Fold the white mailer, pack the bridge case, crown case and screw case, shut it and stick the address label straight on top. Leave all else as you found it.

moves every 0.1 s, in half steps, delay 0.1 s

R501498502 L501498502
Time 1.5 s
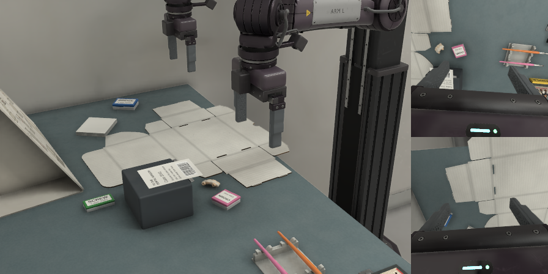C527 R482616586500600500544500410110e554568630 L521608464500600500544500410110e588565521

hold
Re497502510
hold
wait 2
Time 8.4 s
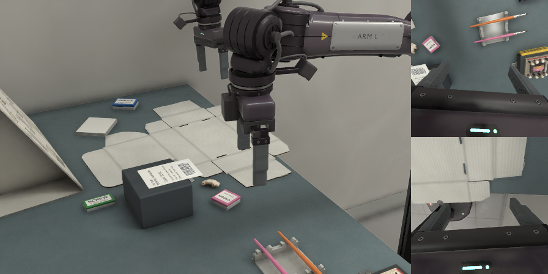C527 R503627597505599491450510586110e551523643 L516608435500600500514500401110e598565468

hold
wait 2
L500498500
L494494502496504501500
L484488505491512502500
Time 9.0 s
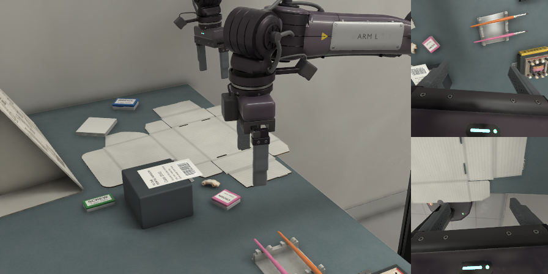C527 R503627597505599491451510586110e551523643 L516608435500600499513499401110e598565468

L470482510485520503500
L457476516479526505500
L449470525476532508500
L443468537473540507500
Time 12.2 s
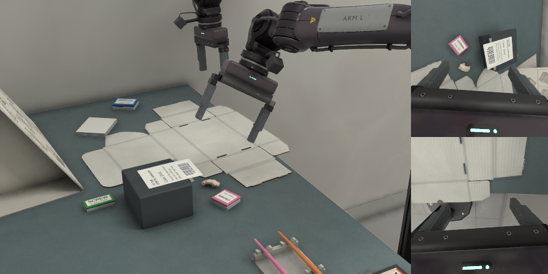C527 R503627597505599491451510586110e551523643 L507618488456583467413451492110e592553442

L496496528504510502500
L488494561508520504500e471496511
L482490597512532506500e455490516
L488488628516542505500e445486520
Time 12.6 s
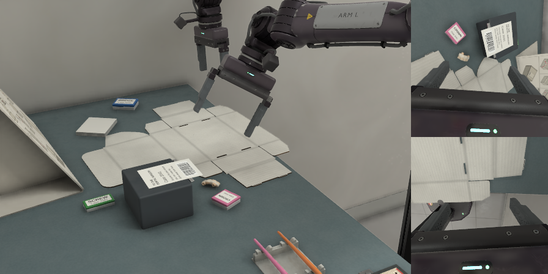C527 R503627597505599491450510586110e551523643 L505617501449584480414449503110e587551443

L500488652518552504500e438482524
L520490659518560501500e430474527
L544494651515566494500e427464529
L569504631509568488500e424456531
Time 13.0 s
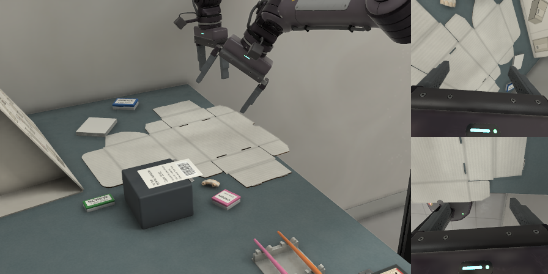C527 R503627597505599491451511586110e551523643 L509616535448585513422447533110e572546449

L588516599503566483500e424446531
L596528556495560476500e429442532
L594534513485554473500e437438532
L584536475478546474500e444438532
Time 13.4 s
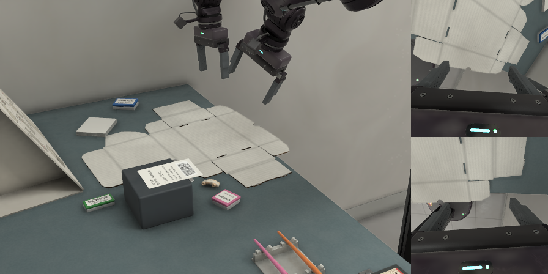C527 R503627597505599491450510586110e551523643 L528621548472592528437461567110e557533456

L566530449474536475500e453440527
L551524435473526477500e463446525
L534516435477516482500e473456520
L521510447482510489500e482470516
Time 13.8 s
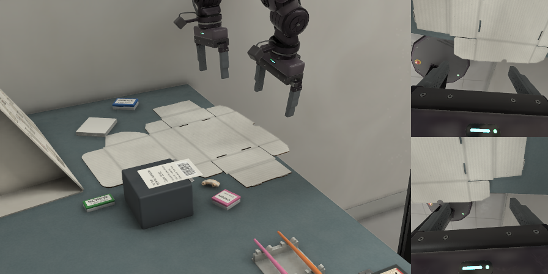C527 R503627597505599491450510586110e551523643 L539627536492599514449484584110e549522461

L512504469488506494500e490484510
L506500488e495494506
hold
hold
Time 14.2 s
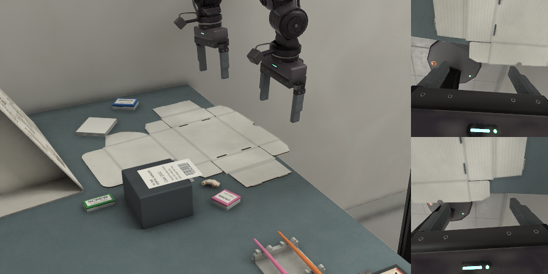C527 R503627597505599491450510586110e551523643 L540627532495600509450490586110e547520462

hold
L502498499
hold
Re495506496 Le499504498
Re496510501 Le498508494
Re497514502 L503496498e498510494
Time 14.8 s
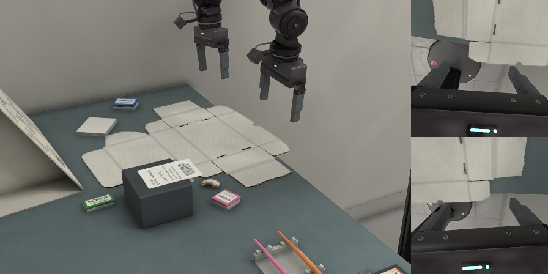C527 R503627597505599491450510586110e551524644 L540627532495599509450490586110e547521462

R503496498e498518504 L503496498e495512494
Re498520504 Le495514494
Re498522504 Le495516494
R502496499e498524504 Le495516494
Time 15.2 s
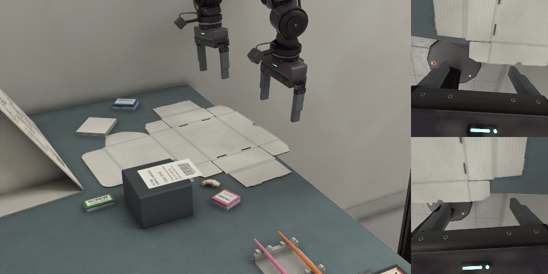C527 R503627597505599491451510586110e552528646 L540627532495599509450490586110e546524460

Re499526506 Le495520494
Re498528504 Le497520492
Re498528504 Le498518494
Re497526502 Le496518495
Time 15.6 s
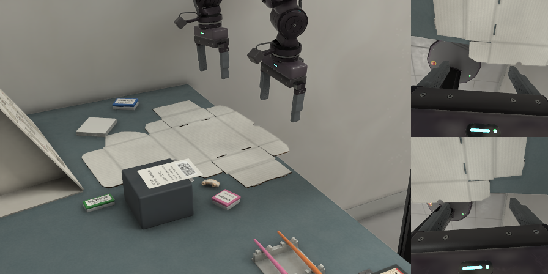C527 R503627597505599491450510586110e553533648 L540627532495599509450490586110e546528459

Re497528502 Le496518495
Re497528502 Le496518495
Re497528502 Le498520494
Re496530501 Le499520496
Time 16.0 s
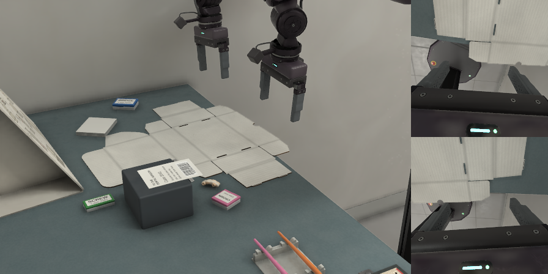C527 R503627597505599491451510586110e553539649 L540627532495599509450490586110e545532457

Re496530501 Le499518496
Re494526499 Le499516496
Re496520498 L502500499e498516497
R502500499e496516498 Le499510498
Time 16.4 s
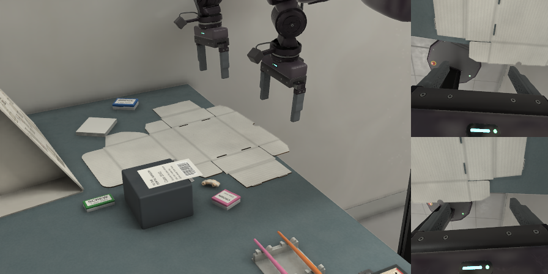C527 R503627597505599491450510586110e553544650 L540627532495599509450490586110e545536456

Re495514496 Le499508498
L503500498
Re495508496 Le500506500
hold
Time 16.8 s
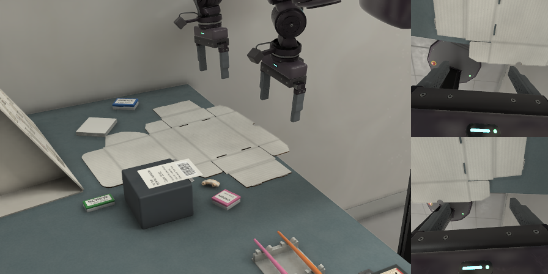C527 R503627597505599491451510586110e553546651 L540627532495599509450490586110e545537456

hold
L502500499
hold
hold
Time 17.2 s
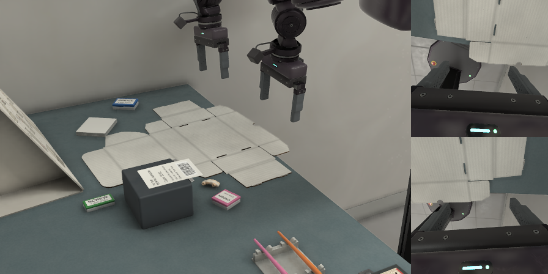C527 R503627597505599491451511586110e553546651 L540627532495599509450490586110e545537456

R487502490503500500493 L486502488499500498493
R467504479504500502500e461490467 L467504475496500498500
R438506464508500504500e438478444 L439508458495500496500
R413510453509502506500e422472418 L418512443492502496500
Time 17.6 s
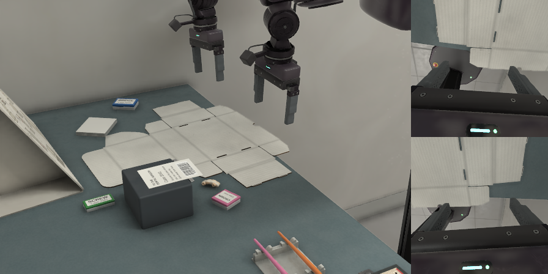C527 R495628593504600494450507587103e546544644 L532628528497600506450493587110e545536455

R402516445508502504493e421470399 L404516434495502496500
R399520448e430470388 L401520434499502498493
R410526452497500500493e446486386 L413526440502502503500
R422534458490502497500e453504378 L425534449508500507493
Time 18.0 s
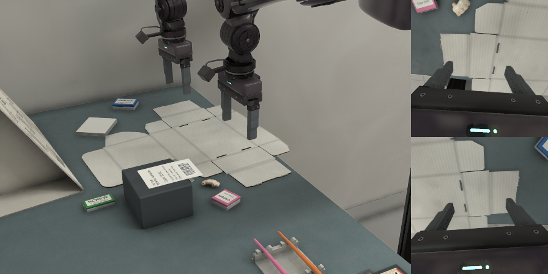C527 R473634582504600496451505587089e530539622 L511633514498600504452495588096e546536452

R442554468490502497493e473528383 L443554460509500506500
R465576479494500499500e487554388 L464576475506500505493
R487582490497500500493e500564406 L482582489
R499570496e510556426 L494570499501500502493
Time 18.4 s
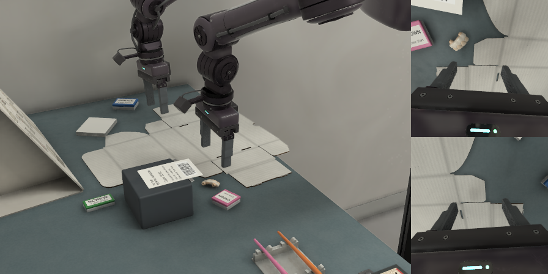C527 R463648577506599492452510587075e526547600 L501648508496599509452490587082e547543452

R507548500498500501493 L502548503
R509524498 L505526504501500502493
R510514500500500500493 L504514502
L500514507503500500493
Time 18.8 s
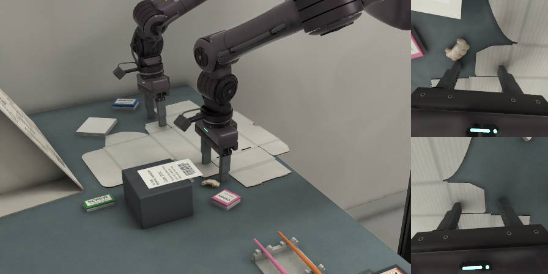C527 R462654577504600492452509587061e527552592 L501654507495600508452490587068e547547454

R512512496498500497493
L498512511504500502493
R512510493496500498493
L496510515508500504493
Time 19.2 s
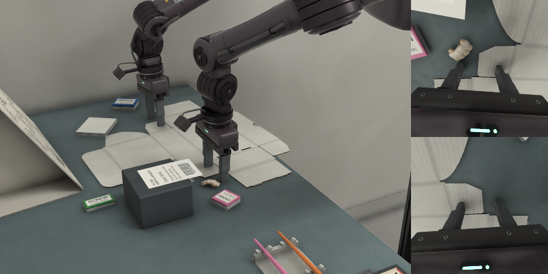C527 R462654578503600493452508587049e527552593 L502654506497600506452493587058e547547455

R514510492495500496493
L494510519508502504493
R514510492496498495493
L494508522511500504493
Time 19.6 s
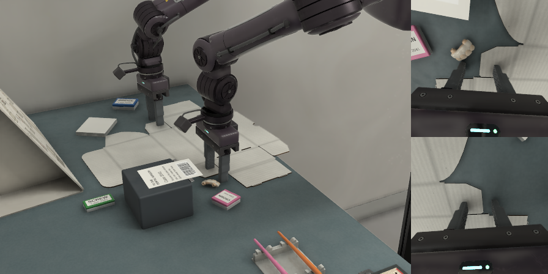C527 R462654578504600493452508587038e527552592 L502654505497600505452495587050e546547456

R514508489495500496500 L492508523
R515506487 L495506524508500504493
R518504484495498496500 L494502529
R520504480 L493502530508502504494
